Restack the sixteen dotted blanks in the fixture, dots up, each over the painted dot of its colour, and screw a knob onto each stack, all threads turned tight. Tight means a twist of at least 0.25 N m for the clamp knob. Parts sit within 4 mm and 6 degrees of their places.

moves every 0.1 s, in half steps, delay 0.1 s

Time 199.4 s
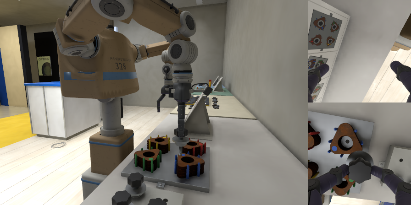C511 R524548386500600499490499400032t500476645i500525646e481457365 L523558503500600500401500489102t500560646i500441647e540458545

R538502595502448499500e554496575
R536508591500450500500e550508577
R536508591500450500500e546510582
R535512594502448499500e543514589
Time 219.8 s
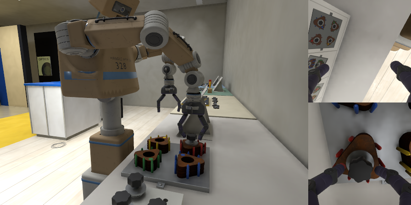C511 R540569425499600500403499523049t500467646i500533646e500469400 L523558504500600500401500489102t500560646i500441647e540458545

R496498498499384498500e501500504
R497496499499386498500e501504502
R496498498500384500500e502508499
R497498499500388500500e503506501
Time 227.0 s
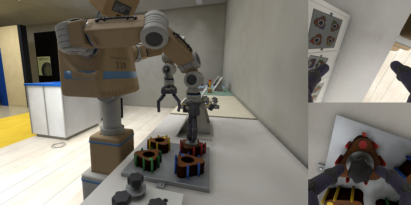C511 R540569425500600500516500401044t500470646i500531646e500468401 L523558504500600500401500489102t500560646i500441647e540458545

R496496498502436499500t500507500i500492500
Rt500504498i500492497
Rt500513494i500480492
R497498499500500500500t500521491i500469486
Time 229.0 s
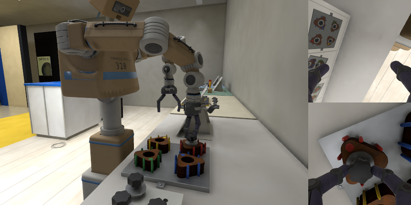C511 R540569425500600500421500439031t500477645i500525646e499476398 L523558504500600500401500489102t500560646i500441647e540458545

R497494502500606500500e499508506
R497494502500608500500
R497494502500606500500e503502508
R497494502500604500500e503498508
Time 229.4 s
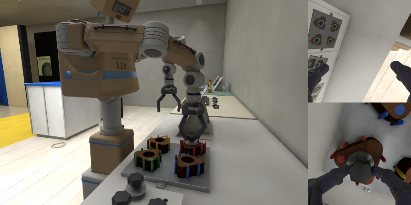C511 R540570424499600500401499512031t500477645i500525646e499478398 L523558504500600500401500489102t500560646i500441647e540458545

R498494504500604500500e500498507
R498494504500608500500e500500507
R498494504500604500500e500498507
R498494504499606498500e502496506
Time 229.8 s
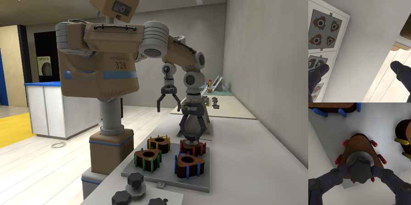C511 R540570424499600500437499578031t500477645i500525646e499478398 L523558503500600500401500489102t500560646i500441647e540458545

R498494504499602498500
R499494503502586499500e501500502
R499494503502570499500
R499494503500562500500
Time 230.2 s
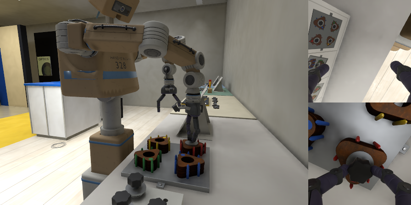C511 R540570424499600500496500600031t500476645i500524646e499478397 L523558504500600500401500489102t500560646i500441647e540458545

R499496503500560500500e503498508
R499496503499560498500
R499494503499560498500e501500504
R501494502500560500500e501498509
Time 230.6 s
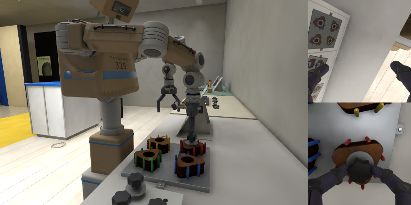C511 R539570425500600500539500592031t500476646i500524646e499478397 L523558504500600500401500489102t500560646i500441647e540458545

R501496502500560500500
R501496502499560498500e499500506
R500496500501558497500
R500496500502544499500
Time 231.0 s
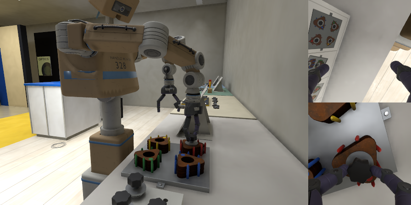C511 R540570425500600500573500568031t500476646i500524646e499478397 L523558504500600500401500489102t500560646i500441647e540458545

R497498499500482500500
hold
hold
hold
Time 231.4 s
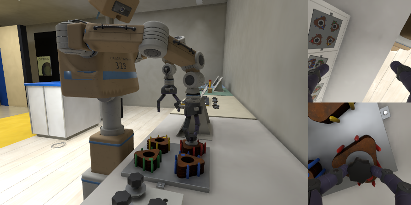C511 R540570425500600500568500573031t500476646i500524646e499478397 L523558504500600500401500489102t500560646i500441647e540458545

hold
R497498502500516500500
R497498502500528500500e500494507
R496498501500522500500
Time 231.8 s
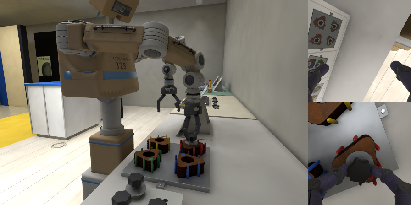C511 R540570425500600500576500566031t500476646i500524646e499478397 L523558504500600500401500489102t500560646i500441647e540458545

hold
hold
Rt500517494i500475490
R498496501t500506499i500491498
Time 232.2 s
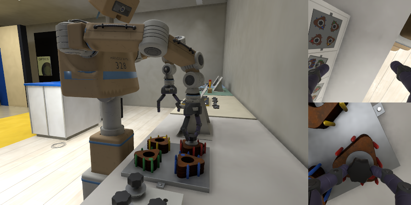C511 R540570425500600500577500564031t500476646i500524646e499477397 L523558504500600500401500489102t500560646i500441647e540458545

Rt500499500i500501500
Rt500497500i500503500
Rt500496499i500505500
Rt500493500i500508500
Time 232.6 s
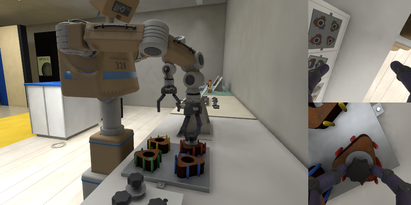C511 R540570425500600500578500563038t500472646i500527646e499477398 L523558504500600500401500489102t500560646i500441647e540458545

Rt500493500i500506500
Rt500497500
R494492499
R493472497500498500500t500501500
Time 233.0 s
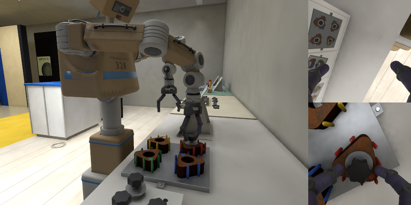C511 R540569425500600500578500563049t500466646i500532647e499477397 L523558504500600500401500489102t500560646i500441647e540458545

R493450493500494500500
R479450475500480500500e492450469
R463464455500462500500
R451478436501448502500
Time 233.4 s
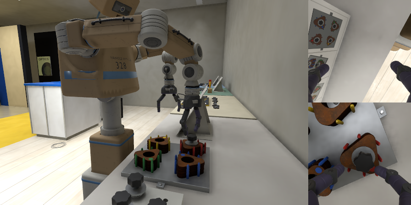C511 R536561420500600500568500573049t500467646i500533647e497468390 L523558504500600499401500489102t500560646i500441647e540458545

R446486428501440502500
R443490423498436501500
R444492425498434501500
R442492426501434502500
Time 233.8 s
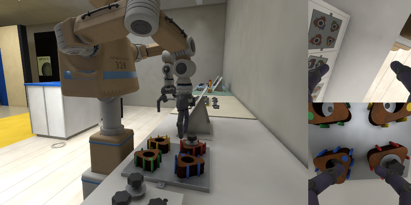C511 R525559404500600499529500596049t500467646i500533647e489463373 L523558504500600500401500489102t500560646i500441647e540458545

R441494424501434502500
R443496423498434501500
R444498425498434501500
R445500426498436501500
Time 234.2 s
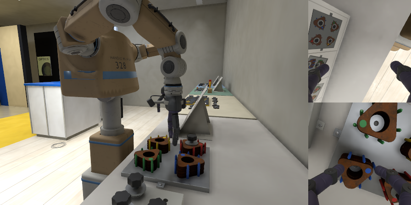C511 R513558388500600500481500598049t500467646i500533647e477460359 L523558503500600500401500489102t500560646i500441647e540458545

R445502426500436500500
R443504427500436500500e433514448
R442504426498434501500e429522450
R442506426498434501500e429522458
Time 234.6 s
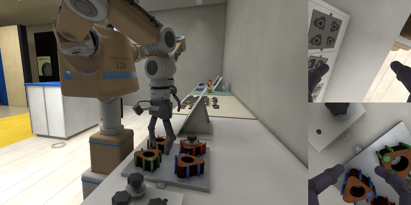C511 R502560372500600500439500579049t500467646i500533647e462462348 L523558503500600500401500489102t500560646i500441647e540458545

R446508428500434500500e428524463
R449508433500440500500e434520472
R453506440498446501500
R467504457497458499500
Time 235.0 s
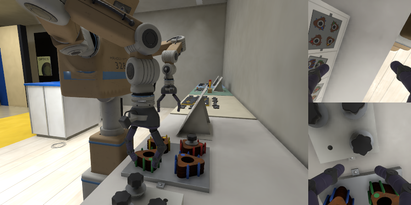C511 R491562358500600501411500546049t500467646i500533647e447466341 L522558503500600500401500489102t500560646i500441647e540458545

R476502470497470499500
R486500485498486501500
hold
hold
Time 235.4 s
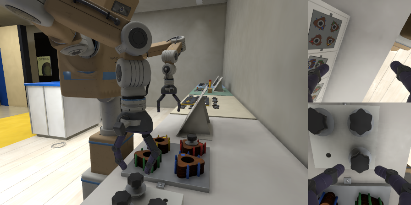C511 R488563353500600500406500533049t500467646i500533647e443467340 L523558503500600500401500489102t500560646i500441647e540458545

R499496503
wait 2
R501496504
R502496506
hold
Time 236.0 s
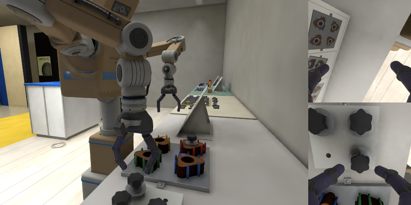C511 R488563353500600500406500533049t500467646i500533647e444466340 L522558503500600500401500489102t500560646i500441647e540458545

hold
hold
R497512502499496498500
R495528503499494498500e504528499
R495534503e503534498
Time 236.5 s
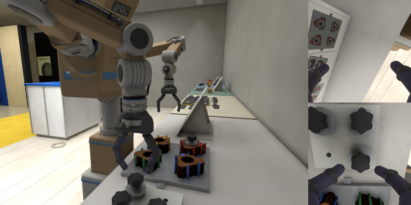C511 R488565354500600499405500531049t500467646i500533647e444469340 L523558503500600500401500489102t500560646i500441647e540458545

R497528502500498500500t500506500i500494500
R499516503t500512500i500488500
R499506503t500512500i500488500
Rt500502500i500498500
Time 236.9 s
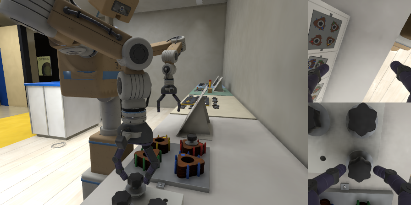C511 R488570354500600499405500530036t500474646i500527647e445472340 L523558503500600500401500489102t500560646i500441647e540458545

Rt500507497i500487496
Rt500515494i500475490
Rt500522491i500467485
R498492504i500469487
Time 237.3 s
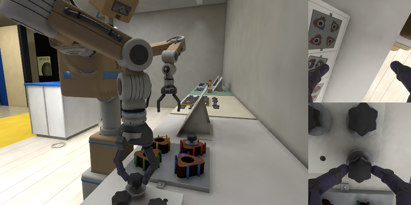C511 R488570354500600499405500530033t500475646i500525646e444472340 L522558503500600500401500489102t500560646i500441647e540458545

R498472504t500523491i500467486
R499446503
R499424503
R499416506500498500500
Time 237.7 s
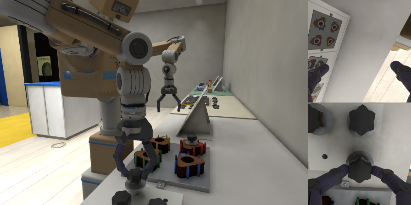C511 R488564354500600499405501530033t500476645i500525646e442469340 L523558503500600500401500489102t500560646i500441647e540458545

R500424514500488500500
R504440528501474502500e510468505
R509460547501456502500e529462512
R513478561500440500500e541466516
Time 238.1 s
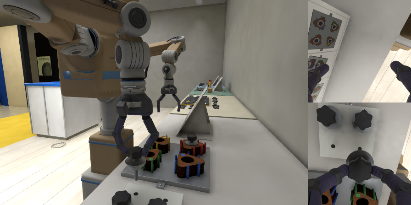C511 R489550357501600500401501517032t500476645i500525646e443462341 L522558503500600500401500489102t500560646i500441647e540458545

R514490569500430500500e550480518
R514492572501428502500
R513492575501426502500
R513490575500426500500
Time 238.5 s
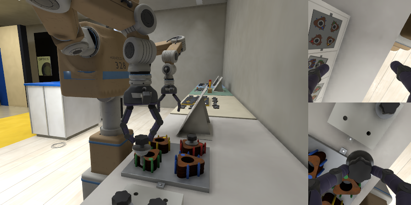C511 R492549371500600500406500467032t500476645i500525646e453458344 L523558503500600500401500489102t500560646i500441647e540458545

R515492574500426500500
R515494574500428500500
R515496574502426499500e560488540
R515496574503426501500e557484544
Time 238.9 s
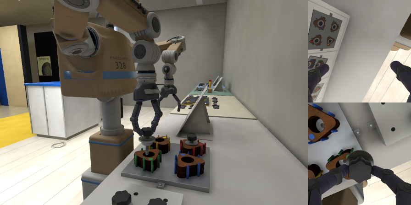C511 R496548387500600499437499423032t500476645i500525646e466456352 L523558503500600500401500489102t500560646i500441647e540458545

R514498572501428502500
R512498573500428500500
R513500575502426499500
R515502574502426499500
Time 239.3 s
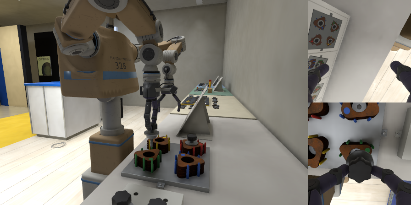C511 R499549402500600499486499401032t500476645i500525646e478454362 L523558503500600500401500489102t500560646i500441647e540458545

R514504572500428500500
R514504572500426500500
R514506572502428499500e540500562
R513506571502428499500e536500562
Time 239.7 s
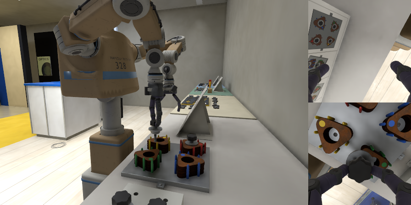C511 R503550417499600499539499408032t500476645i500525646e488454375 L523558504500600500401500489102t500560646i500441647e540458545

R513508571500428500500e535504568
R513512568500430500500e531508566
R511532557502442499500e527524556
R507550541502458499500e523538542
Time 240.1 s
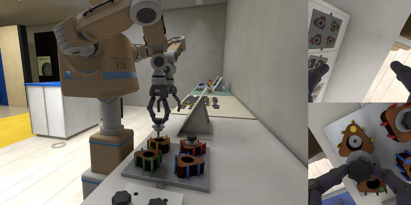C511 R506554432499600499580500440032t500476645i500525646e495457390 L523558504500600500401500489102t500560646i500441647e540458545

R500554519502478499500e515542523
R499544506
R496522498
R496504498
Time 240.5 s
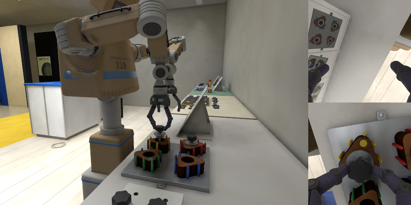C511 R507564436500600500587500452032t500476645i500525646e498464393 L523558504500600500401500489102t500560646i500441647e540458545

hold
hold
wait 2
R498496497 L497498499
hold
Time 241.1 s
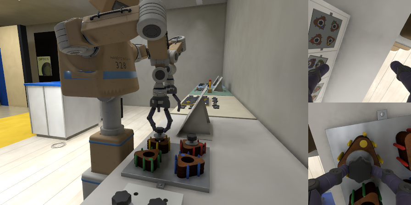C511 R507565436500600500587500451032t500476645i500525646e497464393 L523558504500600500401500489102t500560646i500441647e540458545

R496496498
hold
hold
R497496499500498500500
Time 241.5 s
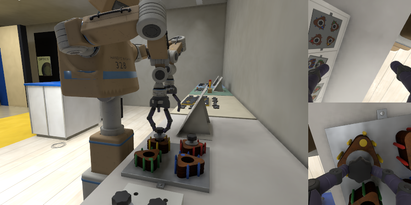C511 R506565435500600500587500451032t500476645i500525646e497464392 L523558504500600500401500489102t500560646i500441647e540458545

R497498499500488500500
R497500499500476500500
R497500499500468500500
R497500499500470500500
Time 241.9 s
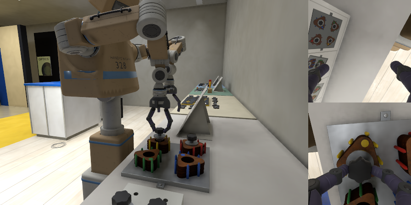C511 R506565435500600500593500464032t500476645i500525646e497463393 L523558504500600500401500489102t500560646i500441647e540458545

R496502501500482500500
R496504501
R497506499
R497506499
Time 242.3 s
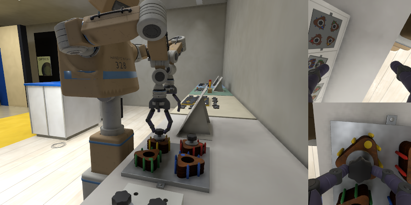C511 R506567435500600500596500472032t500476645i500525646e498464393 L523558504500600500401500489102t500560646i500441647e540458545

R498504501
R498504501
R497502499
R497496499
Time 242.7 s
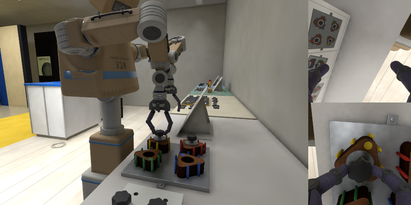C511 R506568435500600500596500472032t500476645i500525646e498465394 L523558504500600500401500489102t500560646i500441647e540458545

hold
hold
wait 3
R497496499500546500500
R497496499500592500500
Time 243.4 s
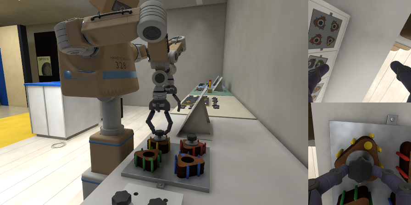C511 R506568435500600500595500469032t500476645i500525646e498466393 L523558504500600500401500489102t500560646i500441647e540458545

R497496499500612500500
R497496499500614500500
R497498499500614500500
R497496499500614500500
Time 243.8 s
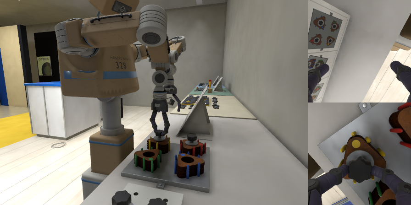C511 R506568435500600500543500410032t500476645i500525646e498470391 L523558504500600500401500489102t500560646i500441647e540458545

R497496499500614500500
R497498499500616500500
R496496498500614500500
R496496498500614500500e501498502 Le500504500
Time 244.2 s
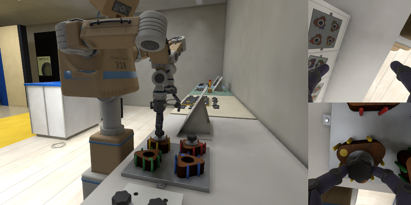C511 R506568435500600501461500408032t500476645i500525646e497475389 L523558504500600500401500489102t500560646i500441647e540458545

R496496498498614501500
R497496499498612501500e499506498
R496498498500614500500e500496500 Le500504500
R494496499500614500500
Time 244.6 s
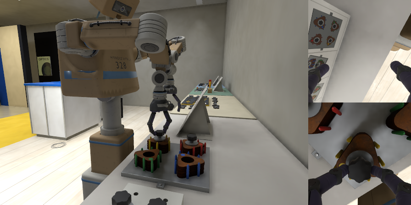C511 R507568435500600500406500466032t500475645i500525646e497474389 L523558504500600499401500489102t500560646i500441647e540459545

R494496499500616500500e501500502
R496498501500616500500e501494502 Le500500500
R496498501500616500500
R496496501500612500500e500498500
